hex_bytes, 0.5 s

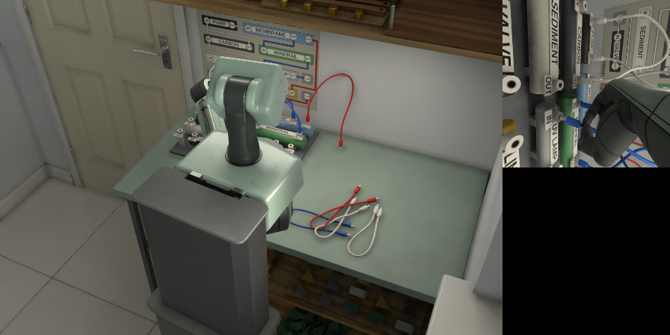R -37 1126 1569, 72 68 -10, 0 15 99, 0, tips 21 45 130, 25 62 131, 8 55 75, -14 52 68. Base. Camera 1249, -3 65 76, 100 4 0

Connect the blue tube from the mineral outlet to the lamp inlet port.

84D79976D7DA5099E8FF5800800800800800800800800800800800800800800800
